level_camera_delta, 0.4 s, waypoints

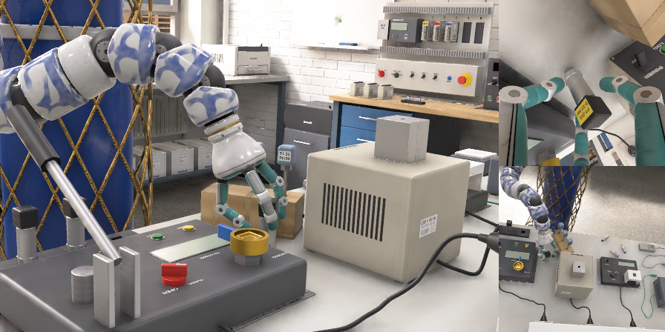R 37 312 958, 45 89 -12, 86 -46 -20, 52, tips 0 -34 146, 29 17 146, -30 17 146. Camera 375, 1 23 97, 100 -3 0

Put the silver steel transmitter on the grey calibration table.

R490481503500500500499t500499500i500500500m500500500
